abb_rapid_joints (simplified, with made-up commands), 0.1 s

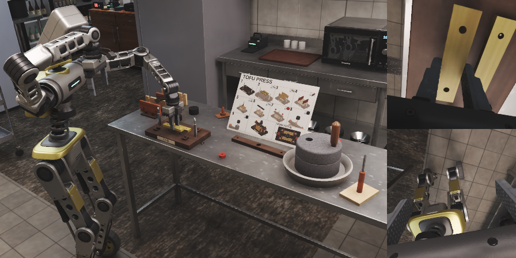R joints 150 42 -109 112 -42 98 -115, 302 -157 1261, 0 0 -100, 0 -100 0, 110. L joints 93 38 -112 86 -86 70 20, 495 202 920, 0 0 -100, 46 89 0, 27. Torso joints 465. Base. Camera 961 -1462 1760, -19 87 -45, 98 19 -6
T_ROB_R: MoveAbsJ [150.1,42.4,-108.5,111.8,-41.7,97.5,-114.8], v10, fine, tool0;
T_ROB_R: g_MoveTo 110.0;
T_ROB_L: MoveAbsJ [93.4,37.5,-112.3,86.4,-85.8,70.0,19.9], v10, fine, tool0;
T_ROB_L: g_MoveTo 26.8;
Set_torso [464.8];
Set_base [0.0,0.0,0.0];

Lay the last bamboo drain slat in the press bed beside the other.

T_ROB_L: MoveAbsJ [92.9,37.4,-112.4,86.2,-86.1,69.7,19.9], v20, fine, tool0;
T_ROB_L: g_MoveTo 15.8;
